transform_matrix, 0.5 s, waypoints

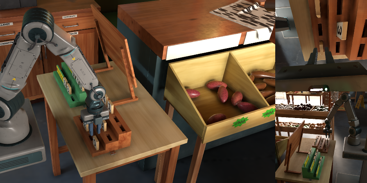R 390 -97 104, -1 0 -100, 100 3 -1, 22. Base. Camera 45 -1117 1103, 38 72 -58, 91 -42 7
matrix: -0.033 0.999 -0.006 0.390 0.999 0.033 0.003 -0.097 0.003 -0.006 -1.000 0.104; gripper: 0.022
base: 0.000 0.000 0.000

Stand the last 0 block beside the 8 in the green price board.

matrix: -0.031 0.999 -0.005 0.390 1.000 0.031 -0.001 -0.106 -0.001 -0.005 -1.000 0.099
